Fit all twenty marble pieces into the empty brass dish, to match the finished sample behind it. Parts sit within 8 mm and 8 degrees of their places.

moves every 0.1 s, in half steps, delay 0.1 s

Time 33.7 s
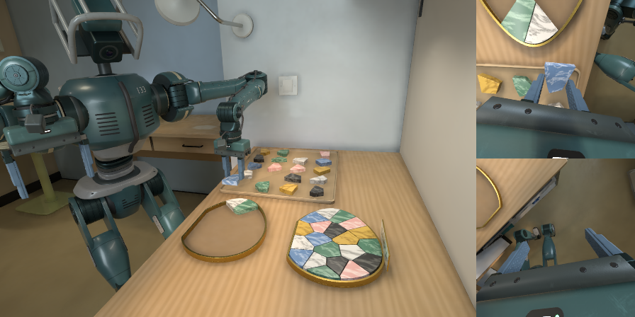C520 R402552378500600500428500430110e330515363 L486593460501600500407500537043e514525529

L486498464500416500500e506496454
L486498464499416502500e505498457
L484500464498416501500e503502461
L484500464498416499500e502498459
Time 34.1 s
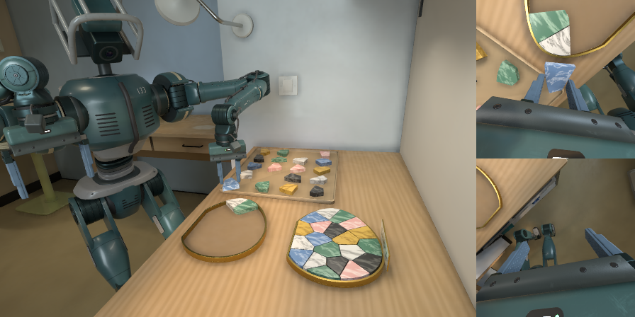C520 R402552378500600500429500430110e330515363 L483592452500600500404500474043e515525519

L485500466500416500500
L486498464500416500500
L486500464500418500500
L486500464500418500500
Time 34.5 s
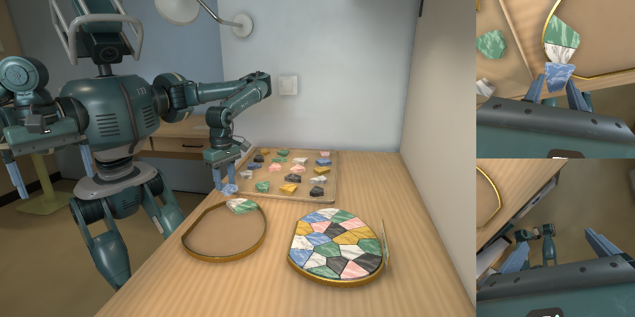C520 R402552378500600500429500430110e330515363 L479592444500600500438500421043e515525509

L485500466500416500500e494496456
L483500466498416499500e493494456
L485504466498422499500e494502465
Re499500502 L488510469500430500500e496508465
